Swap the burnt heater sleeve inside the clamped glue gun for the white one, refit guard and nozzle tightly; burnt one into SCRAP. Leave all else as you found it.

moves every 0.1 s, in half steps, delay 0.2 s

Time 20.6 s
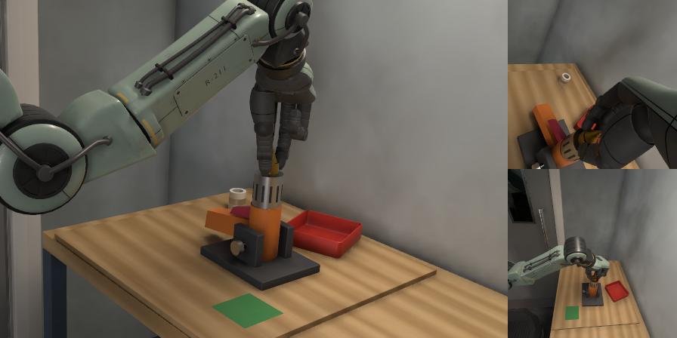C517 R507565486501600500517500599018t520536648i531572649m508574650r486550569e442550414

R503500500500420503500
R502498501500430503500t499508498i499497499m500496498
R502498501499454502500t499502500i500499500m500499500r500499500
R502500501500480500500t500499500i500501500m500501500
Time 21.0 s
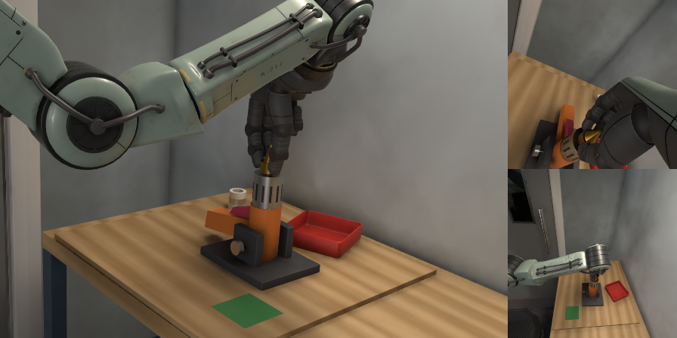C517 R507565486501600500457500590018t521536648i531573650m508574650r486552568e455538418

R500500500500494500500
Rt499499500i500501500m500501500
Ri500501500m500501500
R500500500t499498500i500502500m500502500
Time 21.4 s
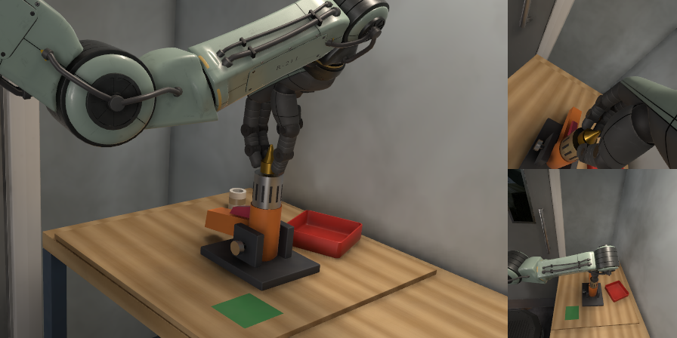C517 R508565486501600501443500582022t521534648i531574650m508575650r486551568e459532420

R500500500499508502500
R500500500500536500500
R500500500500566500500t500501500i500502500m500502500r500499504
R498500499500580500500
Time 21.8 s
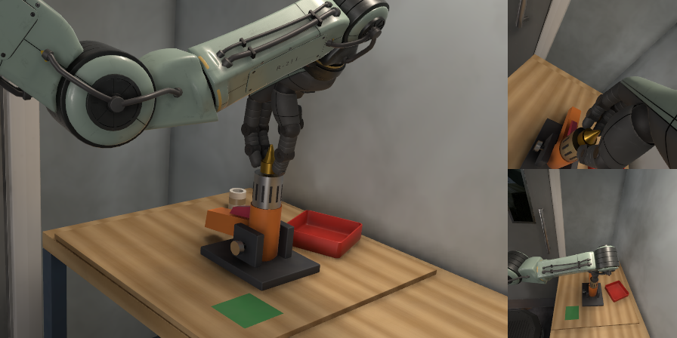C517 R508565486500600500454500589025t520532649i531576650m508577650r486551568e457535419

R498500499500582500500r500499504
R497500500500584500500r500499504
R499500502500584500500
R500500500498582499500
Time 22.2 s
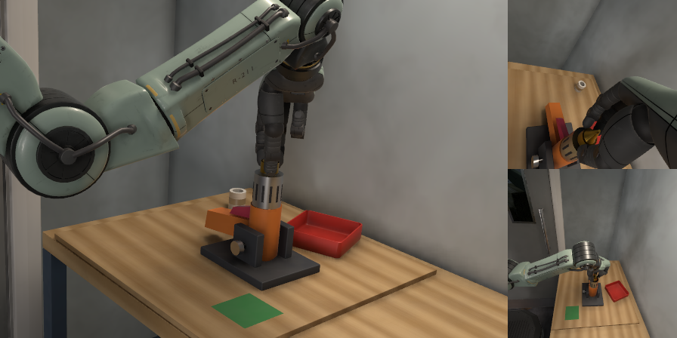C517 R508565486499600500515500599026t520533649i531578650m508579650r486550572e445548414

R500500500498580499500r500500502
R499500502500582497500r500500501
R499502502498582499500t499500500
R499502502498580499500
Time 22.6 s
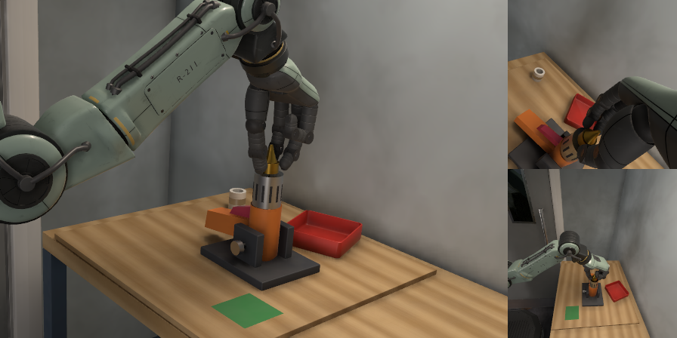C517 R508565486499600501564500577026t520533649i531578650m508579650r486549575e437553414

R499500502498582499500r500500501
R499500502497584500500i499501500r500499503
R499500502496584499500t500501500i499499500m500498500r500499504
R502502501496586499500t500505500i500496500m500495500
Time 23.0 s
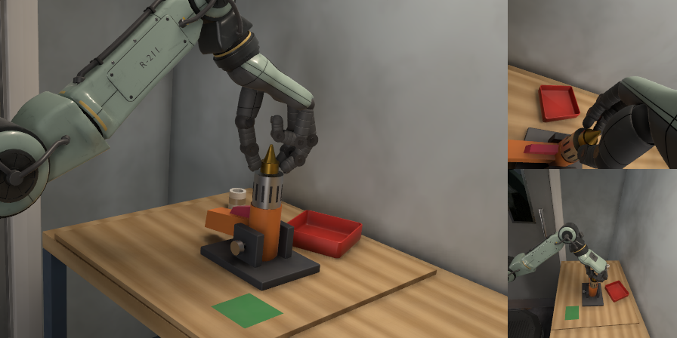C517 R507565486500600501597500524026t519533649i531578650m508579650r486549576e430554419

R500500503497586500500m500495500
R499498502497566500500t500501500i500495500m500494500
R500498500497530500500i500495500m500499499
R500500500497488500500t501502499i499500500m500498499
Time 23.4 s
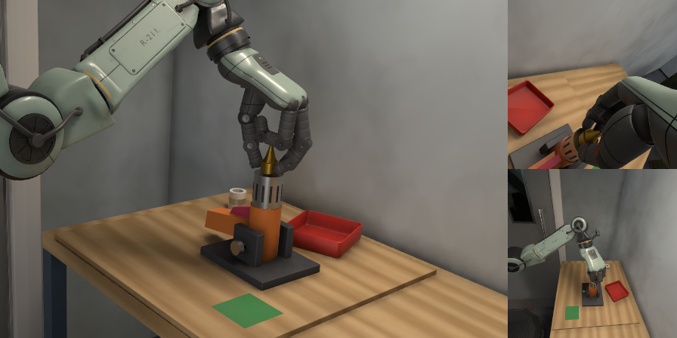C517 R508565486500600501591500458021t519535649i531574650m508575651r486548579e431546433

R498500499499448502500t501508498i499499499m500497498r500500499
R498500499500422500500t501513497i499498499m500495498r500500497
R500500500500414500500t501515496i499494498m500493497r500500496
R500500500500416500500t500514497
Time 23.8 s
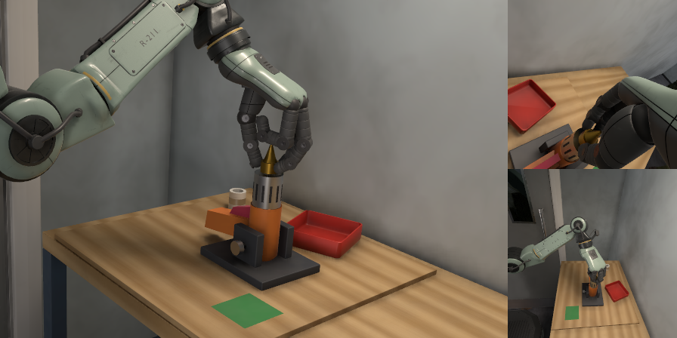C517 R507565486499600500598501480020t520536648i530574650m508575650r486548579e431548430

R501500498502418501500t500513497r500500497
R503500500502418501500r500500497
R503500500502418501500r500500497
R503500500502418501500t499513496m500494498r500501497
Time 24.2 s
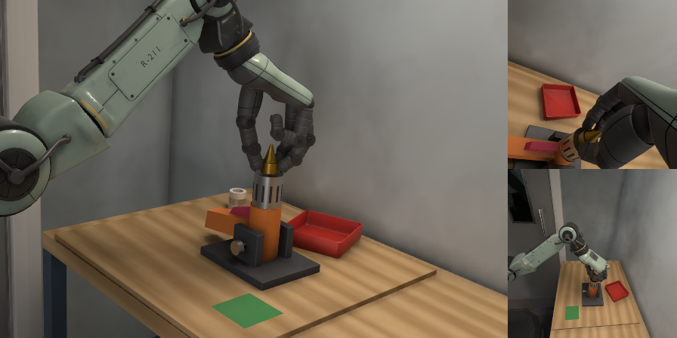C517 R507565486500600499587501550018t520537649i530573650m508574650r486548574e431554418

R502500501502418501500r500501497
R502500501502418501500
R503500500502416501500r500501497
R503500500502416501500
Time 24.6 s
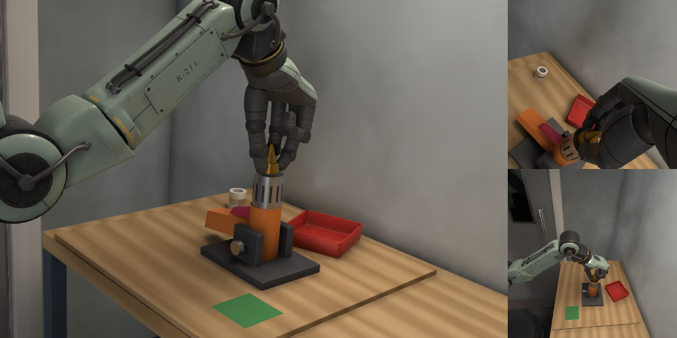C517 R507565486501600499548501588018t520537649i530573650m508574650r486549571e437553414

R503500500500416503500
R502500501500416503500r500502499
R502500501500418503500
R502500501500426503500t499510498i500496499m500495499r500501499
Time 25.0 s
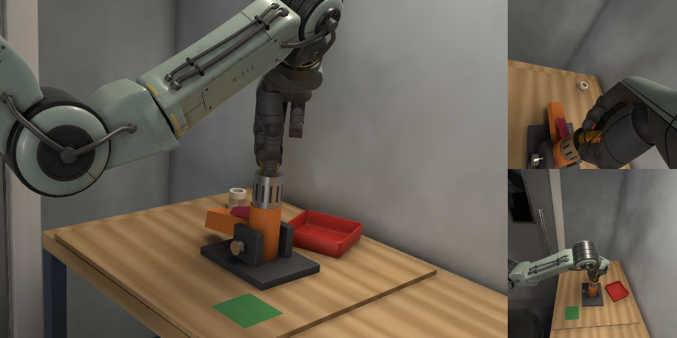C517 R507565486501600500486500599018t520537648i531573650m508574650r486550568e448545415

R502500501499452502500t500503499i500499499m500498499r500499500
R502500501499478502500t500499500i500501500m500501500
Rr500499501
Rt499499500i499501500m500501500
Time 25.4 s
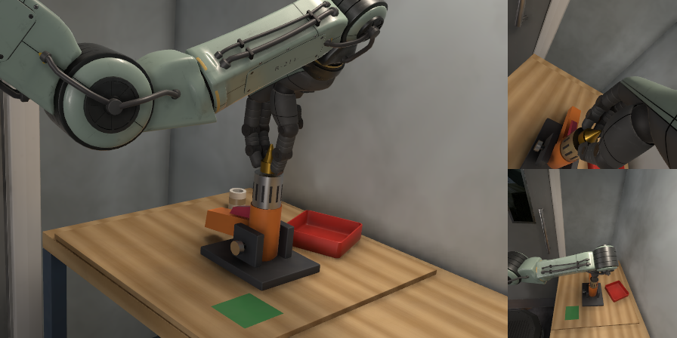C517 R508565486500600500445500583019t521536649i531574650m508574650r486551568e458533420

R500500500500500500500m500501500
Rt499498500i500502500m500503500
R500500500500506500500t499498500i500502500m500503500
R500500500500534500500t500498500i500502500
R500500500500562500500t500499500i500501500
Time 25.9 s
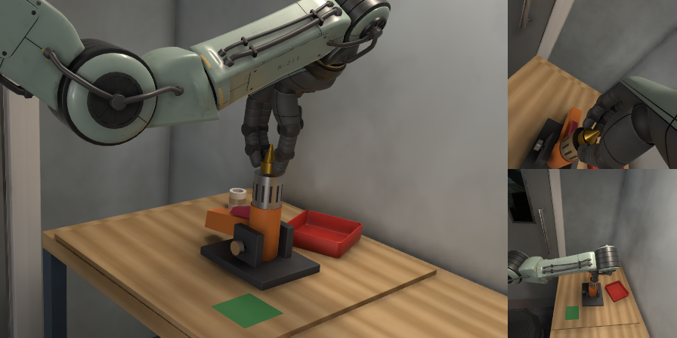C517 R508565486500600500444500583024t520534649i531577650m508577650r486550568e459533420

R498500499500578500500t500501500r500499501
R497500500500584500500t500501500r500498506
R497500500500584500500r500498507
R499500502498582499500i500501500r500499507
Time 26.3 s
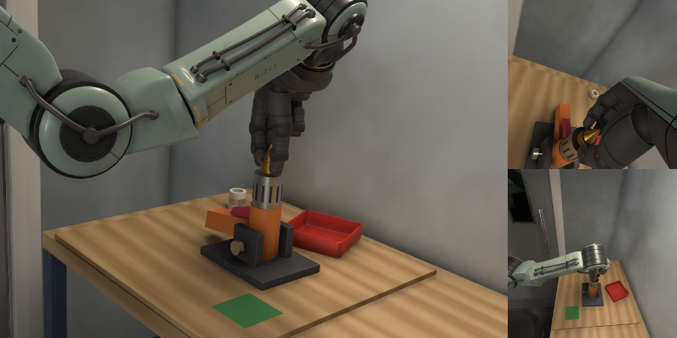C517 R508565486500600500481500598026t520533649i531578650m508578650r486550569e452542416

R500500500498582499500r500500504
R500500500500582500500r500500503
R499500502498582499500
R499502502498580499500
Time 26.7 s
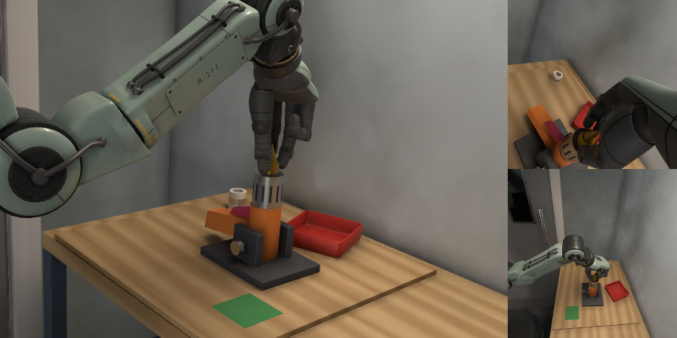C517 R508565486499600500550500586026t520533649i531579650m508579650r486548577e437553414

R499502502498580499500
R499502502498582499500
R499500502497584498500r500500501
R499500502496584499500t500501500m500499500r500500502
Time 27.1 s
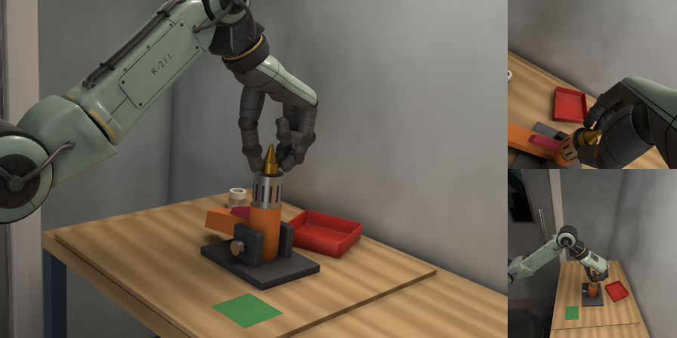C517 R507565486499600501591500541026t520533649i531579650m508579650r486548578e430554419

R500500503497584500500i500496500m500495500
R500500503497586500500
R500500500497570500500i500495500m500494500
R500498500497534500500i500495500m500500499
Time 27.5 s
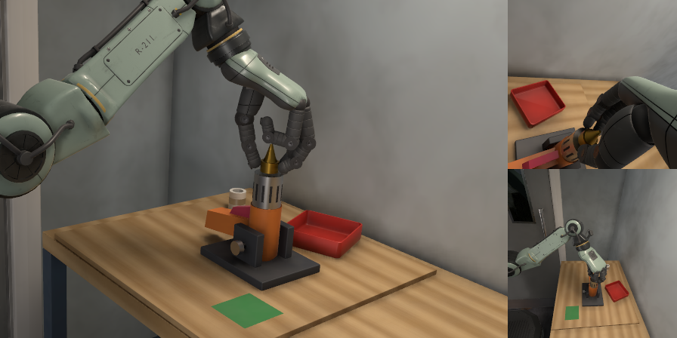C517 R508565486500600501597500478024t520534649i531577650m508576650r486548580e431548430

R499500502497492500500i500495500m500500499
R497500500497448500500t500503500i500499500m500497499
R498500499500422500500t501507499i499499499m500494499r500500498
R498500499502414501500t501511497i499497498m500493498r500500496
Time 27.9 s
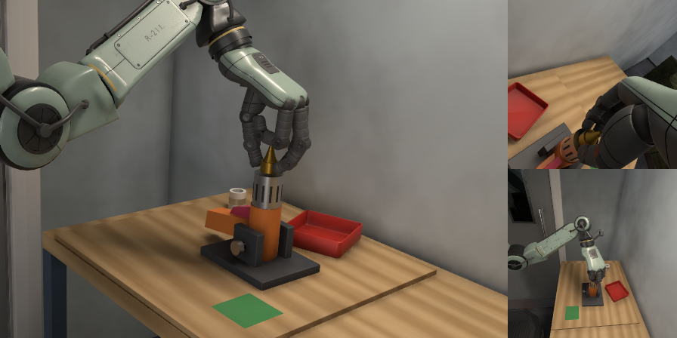C517 R508565486500600500592500460022t519533649i531573650m508575650r486548580e431546433

R500500500500414500500t501513496i499494498m500493497
R500500500500416500500t500512497r500500496
R500500500502420501500r500500497
R500500500502420501500t499511497r500500497
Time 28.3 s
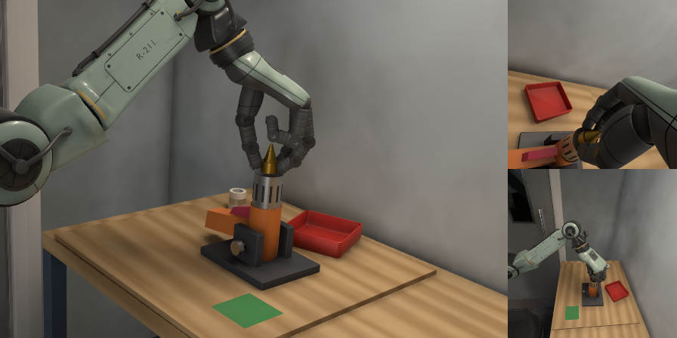C517 R508565486500600499596500529018t521536648i531573650m508573650r486548576e430554420

R500498500502420501500r500501497
R500500500502418501500
R500500500502416501500r500501497
R501498498502416501500
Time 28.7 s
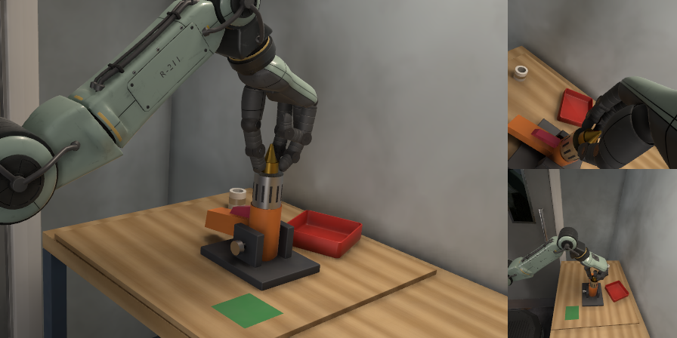C517 R508565486500600499562500579018t520536649i531573650m508573650r486549572e437553414

R501500498500416503500m500493498r500501497
R501500498500416503500
R502498501499418502500
R503500500499420502500r500502498
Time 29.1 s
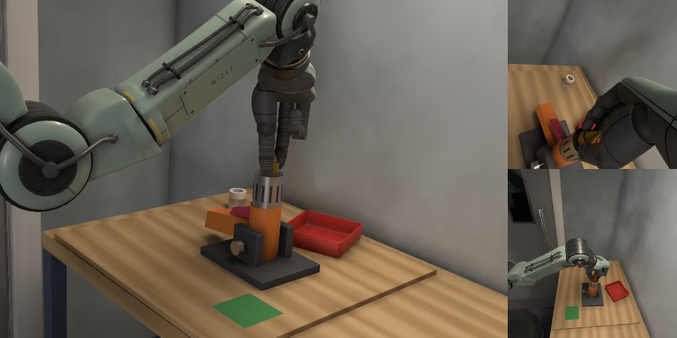C517 R507565486501600500502500600018t520536649i531573650m508573650r486550569e449545415

R501500498499426502500t499509498i499496499m500495498r500501499
R500498500499452502500t499503499i500499499m500499499
R500498500499480502500t499500500i500501500m500501500r500499501
R501500498500494500500t499499500
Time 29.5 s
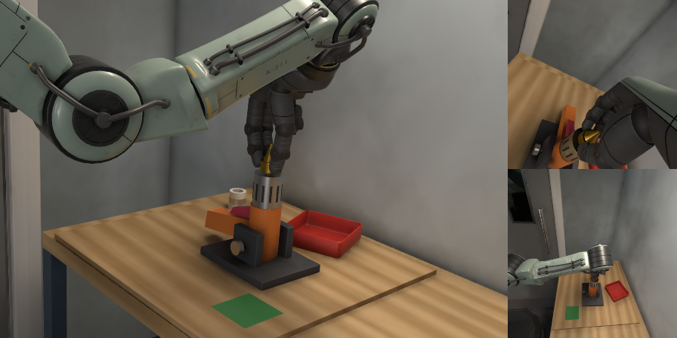C517 R508565486500600500452500587018t521536649i531573650m508573650r486552568e457535419

Ri500501500m500501500r500499501
R500500500t500499500m500501500
Rt500497500i500502500m500503500
Ri499502500
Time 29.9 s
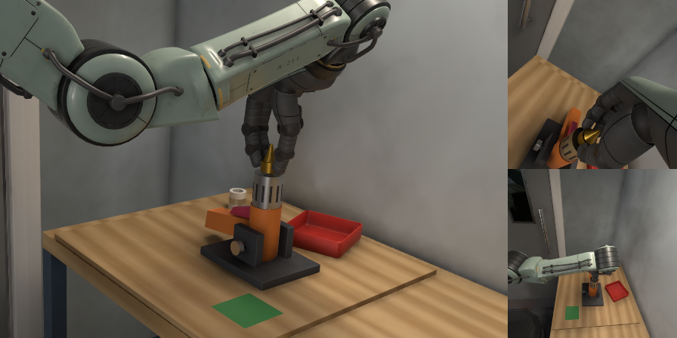C517 R508565486500600501443499582022t520534649i531575650m508575650r486550568e459532420

R498500499499506502500t500498500i499502500
R498500499500534500500t500501500
R500500500498562499500i500501500m500501500r500499502
R498500499500578500500m500502500r500499504
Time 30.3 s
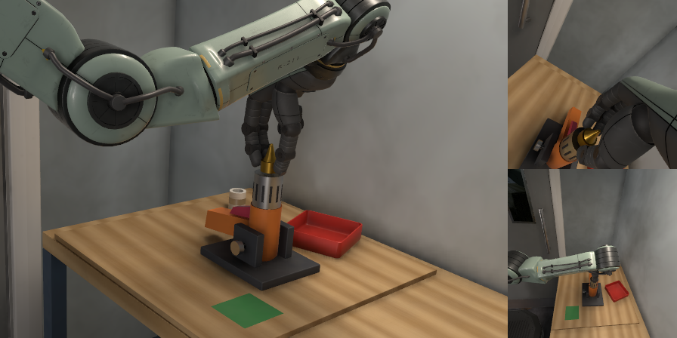C517 R508565486500600500445500584027t520532649i531577650m508578650r486550569e459533420

R497500500500582500500
R497502500500584500500i500501500r500499505
R499500502501584498500t499500500r500499506
R500500500500582497500m500499499
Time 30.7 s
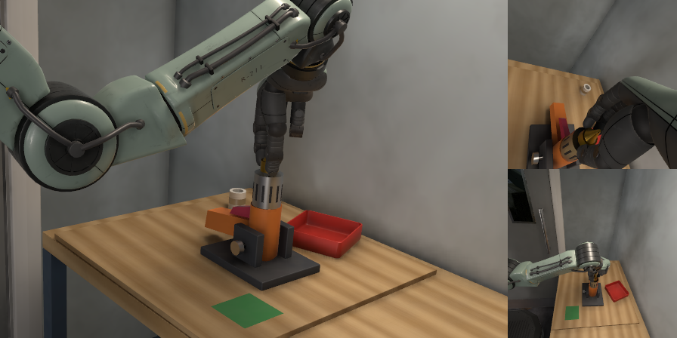C517 R508565486500600500497500600027t520533649i530578650m508579650r486549572e449545415

R500500500498582499500r500500504
R500500500498582499500
R499502502498580499500
R499502502498580499500
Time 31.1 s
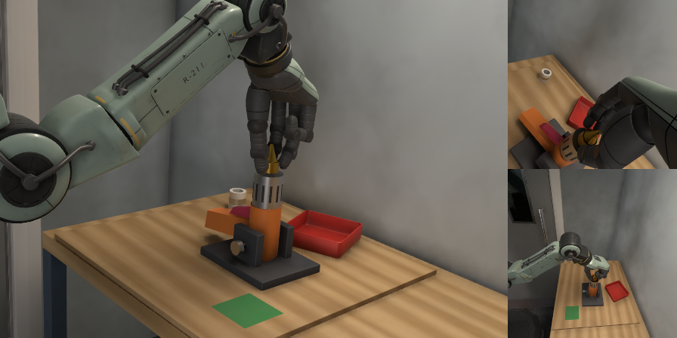C517 R508565486500600500557500582027t520533649i530579650m508579650r486548578e437553414

R499500502498582499500
R499500502498584499500
R500500500497584500500t500501500i500499500r500500501
R502500501497586500500t500505500i500496500m500496500
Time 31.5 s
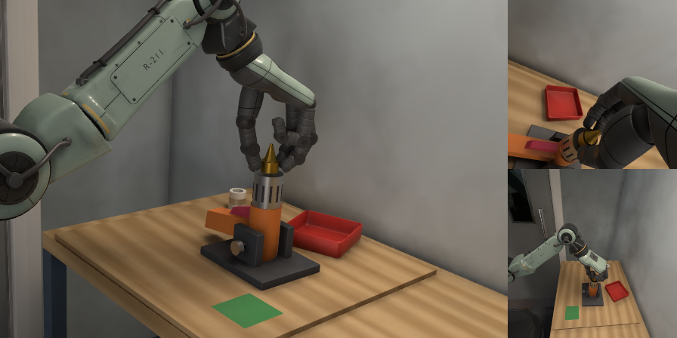C517 R508565486500600501594500534027t520533649i530579650m508579649r486548579e430554419

R500500503497586500500i500495500
R499500502496570499500t500501500i500495500m500496500
R500500500496534499500i500495500m500500501
R500500500497492500500t501505498i500499499m500499499r500500499
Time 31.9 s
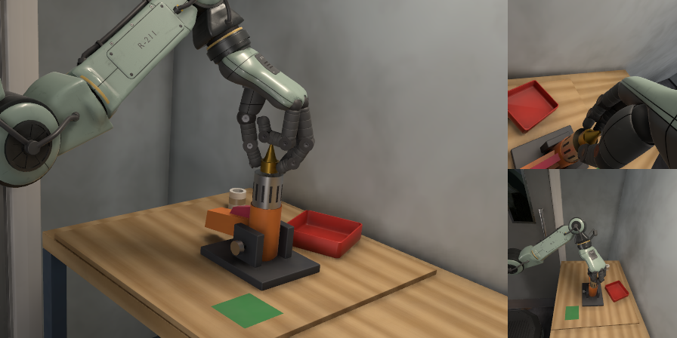C517 R508565486500600501593500463021t519535649i531575650m508576650r486548580e431546433

R498500499499448502500t502511498i500498499m500497499r500500497
R498500499500420500500t501512497i499497498m500496498r500500496
R501498498500414500500t500512497i499496499m500495498
R501500498502414501500t500512497i499495499m500494498r500500496
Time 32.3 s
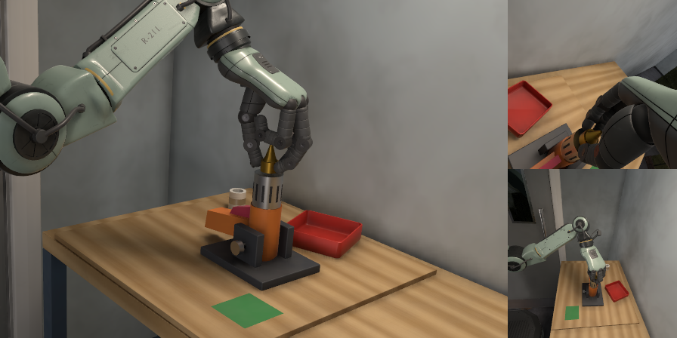C517 R507565486500600500596500472020t520536648i531574650m508576650r486548579e430548431

R501500498502416501500
R503498500502418501500t499512497r500500497
R503500500502418501500r500501497
R503500500502418501500r500501497
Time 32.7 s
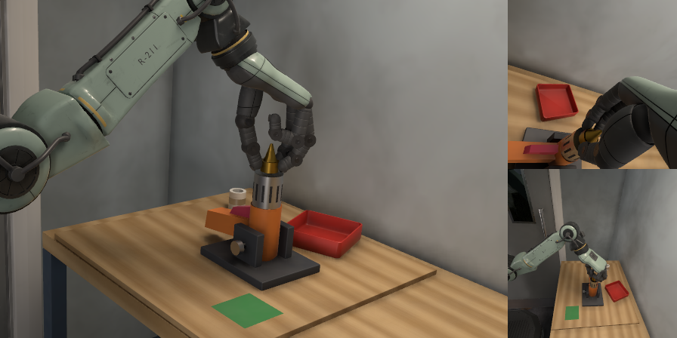C517 R507565486500600499594500535018t521537649i531574650m508575650r486548574e430554420

R503500500502418501500
R503500500502416501500r500501497
R503500500502414501500
R503500500502414501500
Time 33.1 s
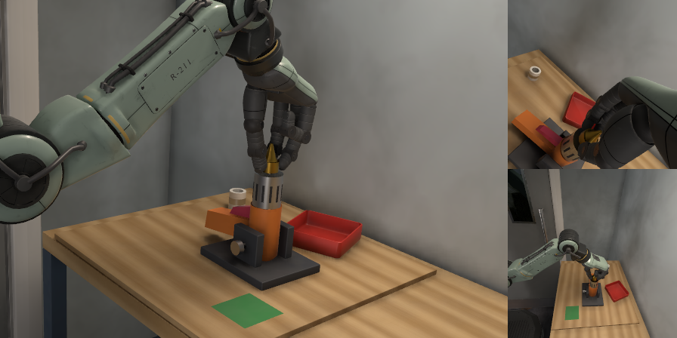C517 R507565486500600499556501583018t520537649i531573650m508575650r486549571e437553414

R503500500502414501500r500502498
R503500500502416501500
R503500500500420503500
R503498502499426502500t498509498i499497499m500496499
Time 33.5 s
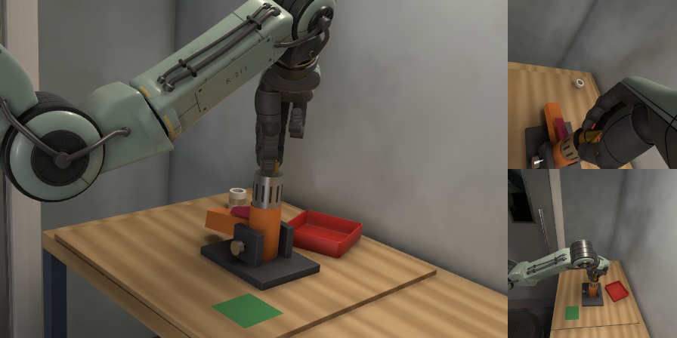C517 R507565486501600500486500599018t521537649i531573650m508575650r486551568e452542416

R502498501500450500500t499503499i500499499m500499499
R502498501502478501500t500499500i500501500m500501500r500499501
hold
R502500501500498500500t500499500m500501500
